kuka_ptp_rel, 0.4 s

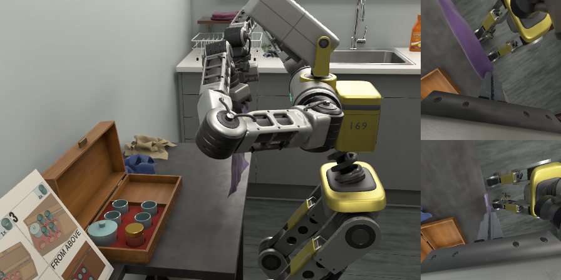R joints 145 28 -111 122 -36 77 -13, 253 -74 1044, -14 0 -99, -99 0 14, 2. L joints 99 44 -65 125 129 -102 -44, 255 119 1045, -24 -15 -96, -70 71 7, 2. Torso joints 337. Base. Camera 178 1212 1452, 13 -91 -38, -99 -13 -3

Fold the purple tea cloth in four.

R: PTP_REL {A1 -0.94, A2 -0.74, A3 -0.83, A4 2.30, A5 2.31, A6 -2.10, A7 0.34}
R: GRIP(0.5)
L: PTP_REL {A1 -0.13, A2 -0.23, A3 -1.01, A4 4.61, A5 -0.27, A6 1.24, A7 4.07}
L: GRIP(0.0)
SET_torso({t1 -1.7})
